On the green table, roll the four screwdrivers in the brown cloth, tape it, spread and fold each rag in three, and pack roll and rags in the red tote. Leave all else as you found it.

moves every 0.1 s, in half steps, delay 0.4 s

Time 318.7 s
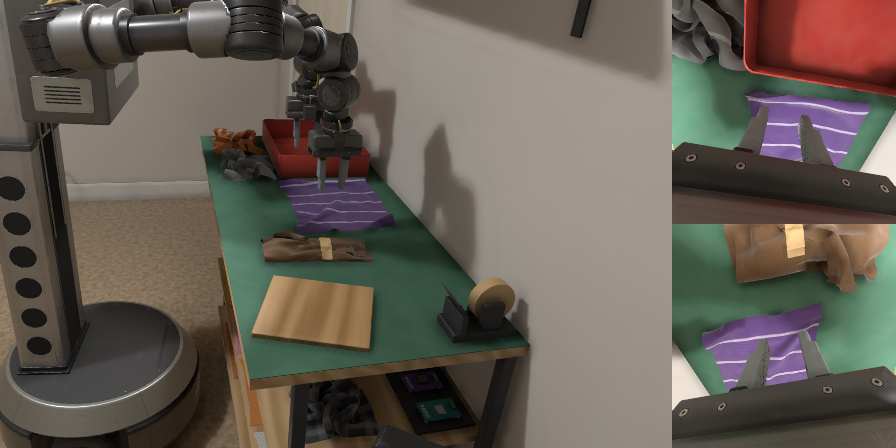C526 R509626548500600500404500471037e469537506 L491626616500600500598500522037e452536659

R503522500 L515520497494500498514
R506544500 L528540495490500497529
R507554501 L534550494487500497500
R509552502 L535546493487500497535
R507552501 L532546493487500497500
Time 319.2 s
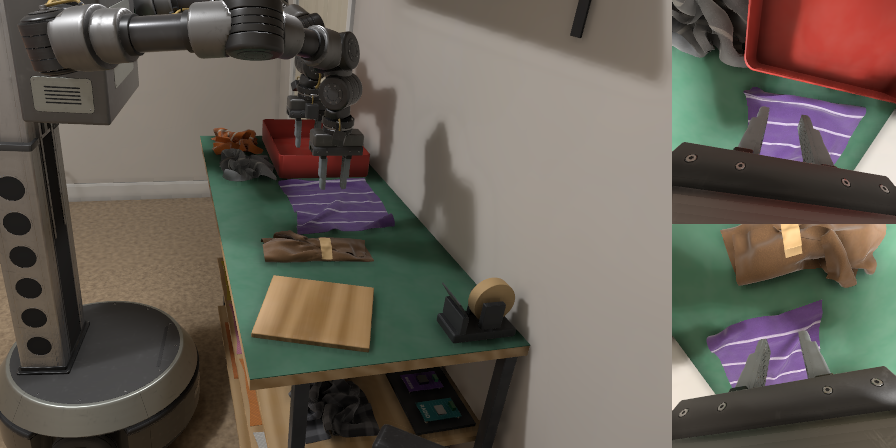C526 R510625548500600500403500475037e469537506 L492626616500600500597500525037e452536659

R504550501 L529546493487500497517
R504548501 L529544493490500497500
R506544500500500500497 L528542492493500496506
R503538500 L523540491
R500532500 L519538493
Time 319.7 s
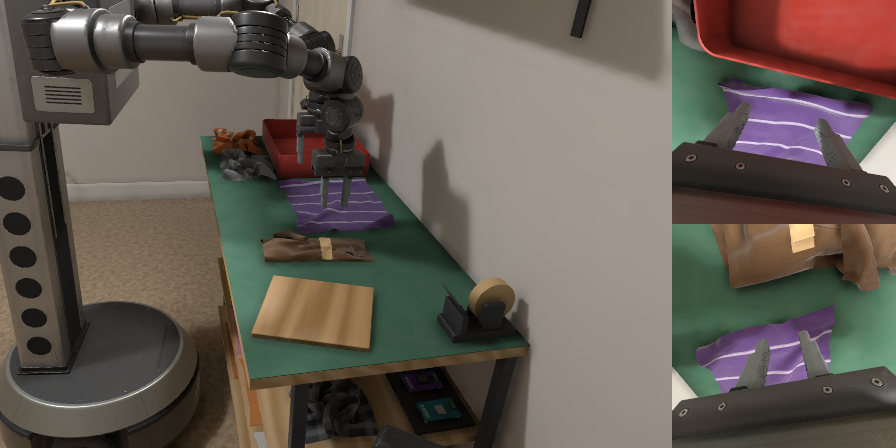C526 R511637548500600500403500475037e471546508 L499636614502600491597500525082e454547659

R500524500 L514530493
R500520500 L505522497
R499514502 L501516498
R499510502 L500512497
L503506490
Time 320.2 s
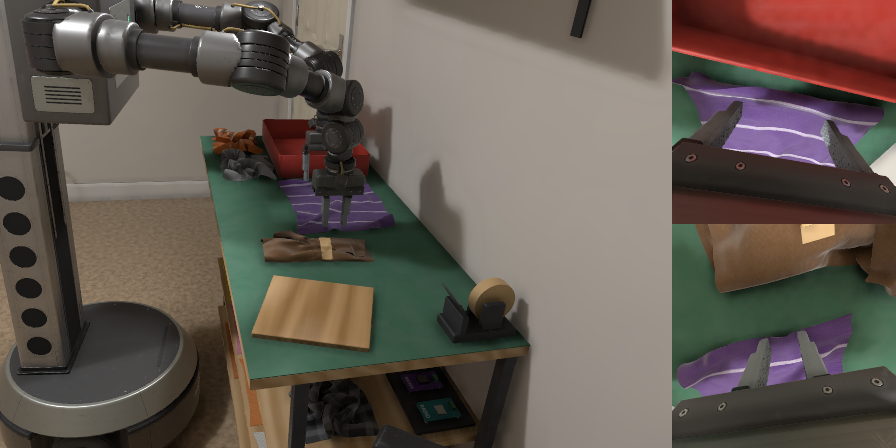C526 R512649548500600500403500474034e471553511 L507648612504599484597500525099e454557654

L504506483
L507504480
L505504478
L507504477
L505504475
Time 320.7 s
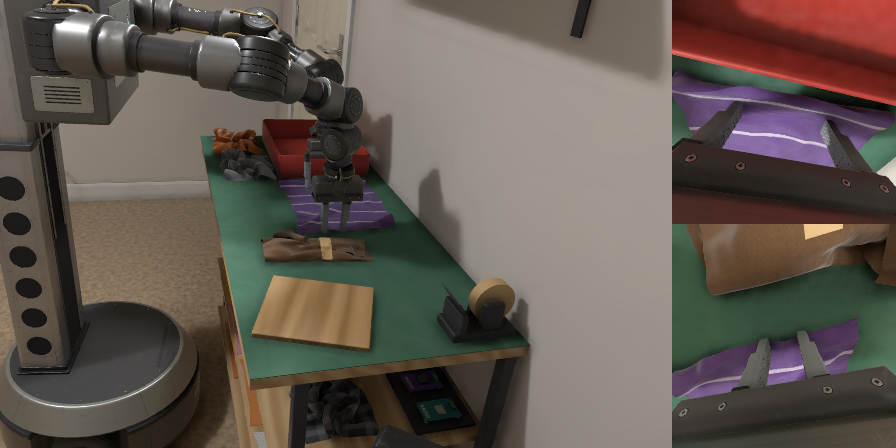C526 R512653548500600500403500474034e471556511 L508652611504599484597500525099e454560650

L505504478
L504504483
L502504494
L498504506
L496504515
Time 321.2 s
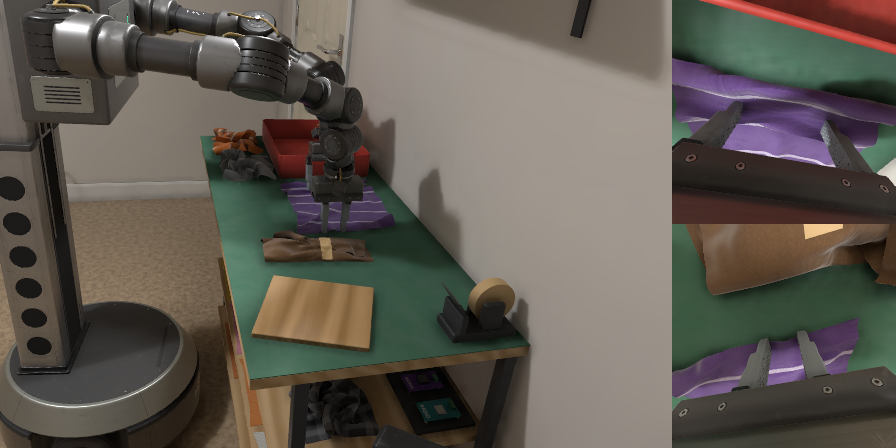C526 R512653548500600500403500474034e471556511 L509652606504599484597500525099e454561643

L495504522
L494504526
L494504526500500500500
L495504525
L495504525
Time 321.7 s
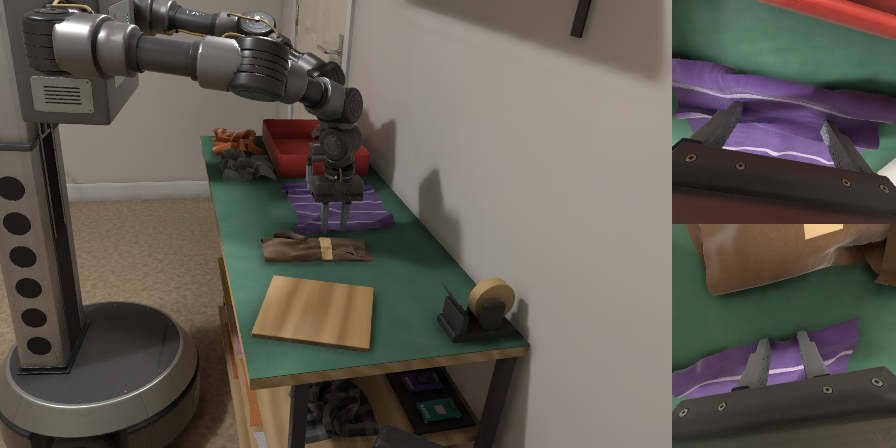C526 R512653548500600501403500474034e471556511 L509652605504599484597500525099e454561643

L496504526
L495502525500500500495e501488527
L494490519e502484525
L491478511502500501490e500478518
L490470505502500501490
